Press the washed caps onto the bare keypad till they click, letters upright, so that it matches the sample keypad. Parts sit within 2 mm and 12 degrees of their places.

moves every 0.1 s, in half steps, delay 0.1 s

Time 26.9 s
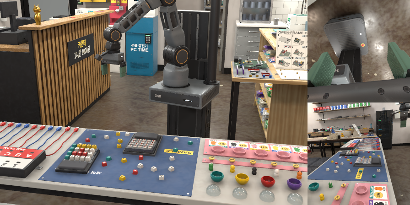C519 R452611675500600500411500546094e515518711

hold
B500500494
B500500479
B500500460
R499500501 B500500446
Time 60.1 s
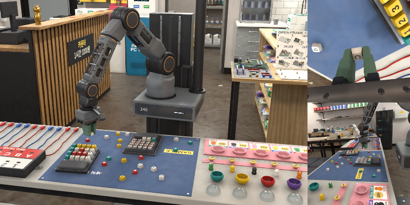C519 R436655594499600500441500420017e471539631

R613500512500470500500
R613500512500470500500
R613500512501470499500
R612500510501470499500
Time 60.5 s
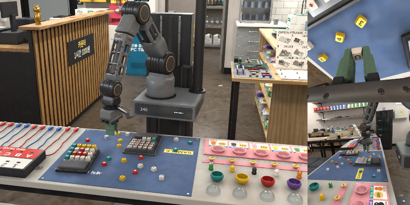C519 R460655596499600500459500409017e483533631

R609502510499472499500
R595506510499476499500
R572508507500480497500
R540506503501488499500
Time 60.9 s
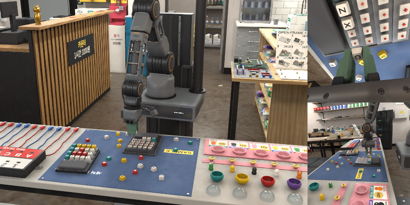C519 R481656598499600500477500403017e494529631

R514502500
hold
hold
R500520500
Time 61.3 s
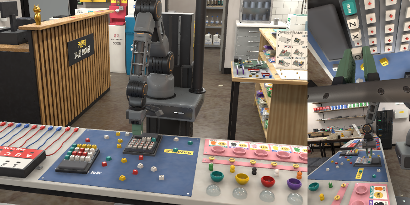C519 R484656598500600500481500402017e496529630

R499536501
R499534501
R500520500
hold
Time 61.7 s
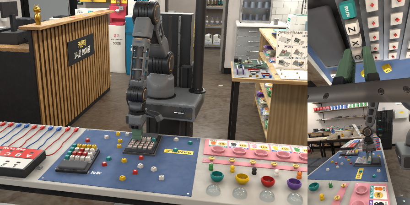C519 R484662599500600501481501402017e495532626

hold
hold
R500500500500500500510
R500500500500500500503
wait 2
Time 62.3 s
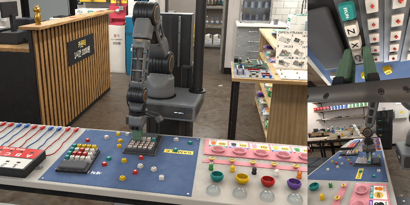C519 R484663599500600500481500402017e494533625

hold
hold
hold
R499484499
R499472499
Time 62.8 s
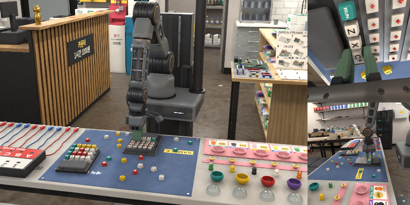C519 R484663599500600501481500402020e494533625

R497478489
R496498476
R497522480
R499536493
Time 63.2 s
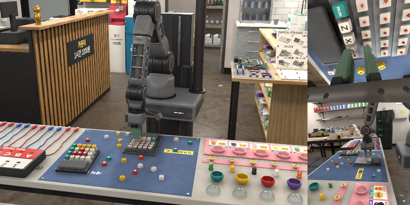C519 R484660595500600500481500402020e495531627

R500530500
hold
hold
R499496501
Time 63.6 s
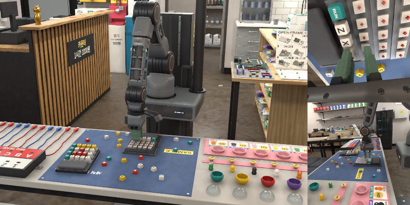C519 R483661595501600501481501402021e494533625

R500468497497502503505
R503462472497508503500
R506476441499516501500
R507496411500522500500
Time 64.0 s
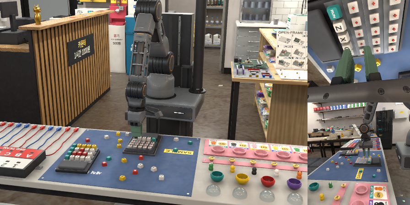C519 R484655591500600500477500403020e496530628

R509500398499526499500
R510500394499528499500
R510500394500528500500
R510500394500528500500
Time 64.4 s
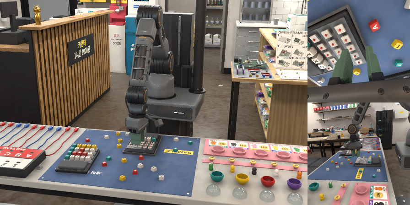C519 R486655570500600501459501409026e498536620

R510502397497526500500
R507514411497524500500
R506524432500518500500
R503520460500510500500
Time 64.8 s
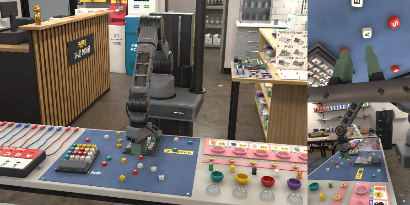C519 R487657551500600500443500418026e499546610

hold
hold
hold
R496526499500504500500
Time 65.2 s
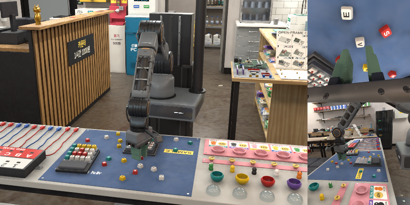C519 R487659547500600500441500419026e499550607

R493548499500506500500
R494548500
R499528499
R500516500
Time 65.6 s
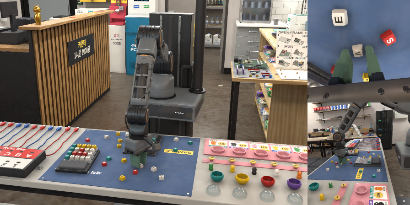C519 R486667547500600500439500421026e498555604

R500512500500500500488
hold
hold
hold
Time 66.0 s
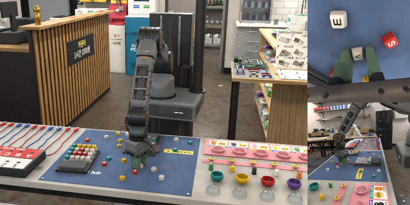C519 R487668547500600500439500421026e498556604

hold
hold
R500500500
R500470500500500500496
R499438504500498500500
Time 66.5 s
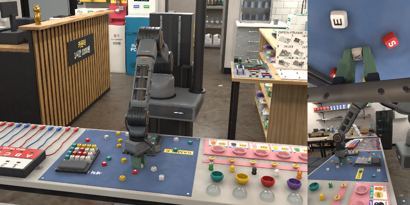C519 R487668547500600500439500421017e498556604

R494432534500492500500
R490450566500484500500
R487474595500476500500
R484490609500472500500
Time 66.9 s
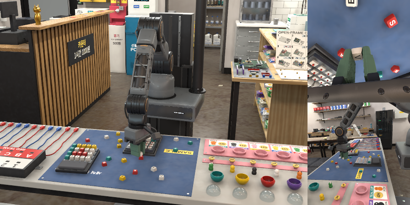C519 R486657554500600500443500418017e498545611

R481500617500470500500
R481500617501470501500
R483500619501470501500
R484502615503472500500
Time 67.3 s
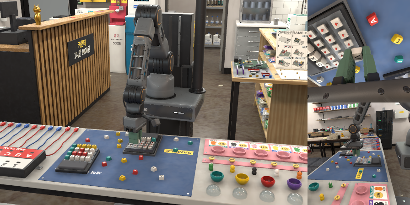C519 R482655577500600499462499408017e496535622

R486506599501476499500
R488508576500480500500
R493506541
R497502514501496501500
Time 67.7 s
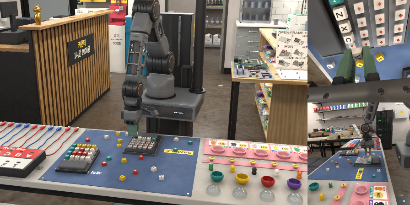C519 R479656598500600499479500402017e494529630

hold
hold
R500520500
R501536499
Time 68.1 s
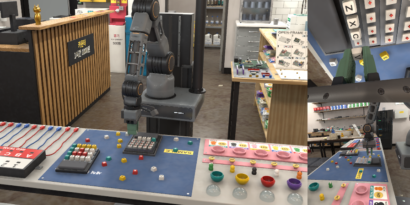C519 R479656600500600500481500402017e493529631

R501534499
R500520500
hold
hold
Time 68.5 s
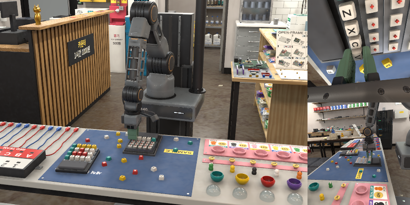C519 R479662600500600500481500402017e491533626

R500500500
hold
R500500500500500500510
R500500500500500500503
hold
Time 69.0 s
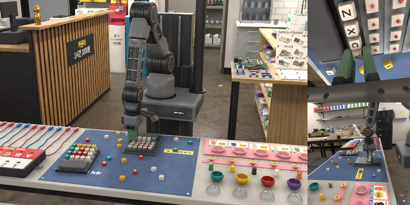C519 R479663600500600500481500402017e491533626

hold
R500500500
hold
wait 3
R500484500
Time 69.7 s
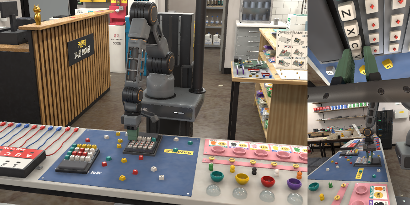C519 R479663600500600500481500402020e491533626

R500470497
R499478487
R494498477
R496522482
